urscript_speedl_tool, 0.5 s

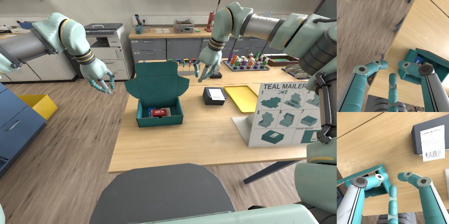R 166 289 527, -14 97 19, 68 23 -69, 26, tips 0 -21 147, 18 10 147, -18 11 146. L -284 310 447, 7 98 19, 46 -20 87, 26, tips 0 21 147, 18 -10 146, -18 -10 146. Base. Head -6 46. Camera 513, 0 72 69, 100 0 0

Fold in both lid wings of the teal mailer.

speedl(in_tool([-0.002, -0.069, 0.011, 0.05, -0.04, -0.48]), a=5) # right
rq_move(209) # right
set_thumb([0.000, 0.000, 0.000]) # right
set_index([0.000, 0.000, 0.000]) # right
set_middle([0.000, 0.000, 0.000]) # right
speedl(in_tool([0.014, 0.134, -0.014, -0.12, -0.06, 0.68]), a=5) # left
rq_move(208) # left
set_thumb([0.000, 0.000, 0.000]) # left
set_index([0.000, 0.000, 0.000]) # left
set_middle([0.000, 0.000, 0.000]) # left
set_base([0.000, 0.000, 0.000])
set_head([0.00, 0.00])
